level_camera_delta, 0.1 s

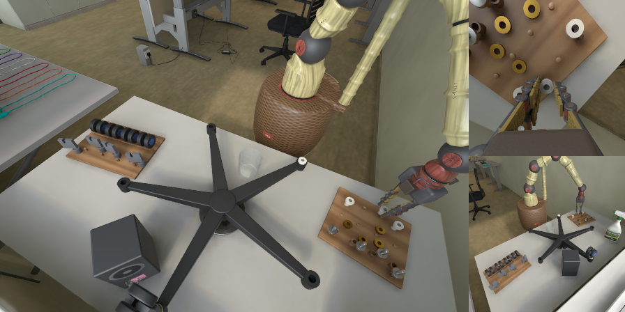R 545 623 304, 0 100 0, -18 0 98, 26. Base. Camera 679, 4 78 63, 100 -6 0

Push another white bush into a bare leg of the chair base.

R495477497499501500474 B500500500
